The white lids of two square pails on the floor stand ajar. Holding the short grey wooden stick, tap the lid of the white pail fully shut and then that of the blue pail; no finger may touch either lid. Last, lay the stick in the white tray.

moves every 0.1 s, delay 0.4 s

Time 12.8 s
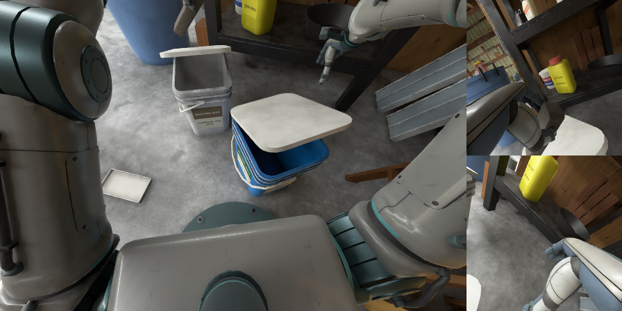C562 R581586386500600500521500598093t515490622i521603619m504605623r487605619l472601598e564507282 L470545408530591528491532406034t515477622i521428623m505428624r488433619l472434608e455521287

L501531486
L501533484499500501500
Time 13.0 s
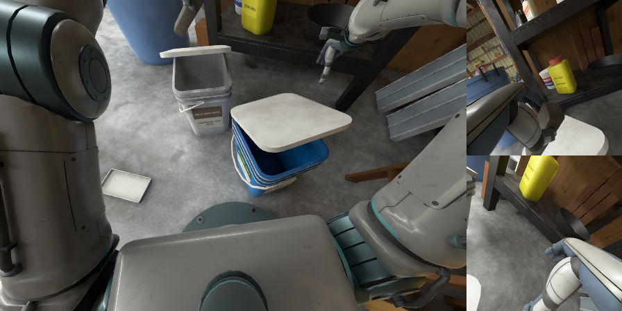C562 R581586386500600500521500598093t515490622i521603619m504605623r487605619l472601598e564507282 L470545408530591529491533406034t515477622i521428623m505428624r488433619l472434608e455520286

L502534484
L502534486
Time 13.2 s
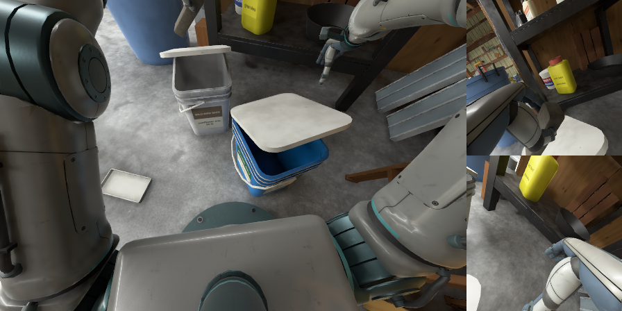C562 R581586386500600500521500598093t515490622i521603619m504605623r487605619l472601598e564507282 L470547407531591529491533406034t515477622i521428623m505428624r488433619l472434608e456519286

L502531489
L501529491t504467487
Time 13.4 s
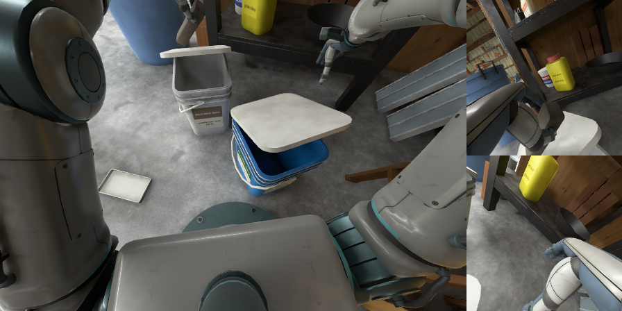C562 R581586386500600500521500598093t515490622i521603619m504605623r487605619l472601598e564507282 L470554404530591529491533406034t515477622i521428623m505428624r488433619l472434608e457516282

L501526493e492500501
L501525495e492502502
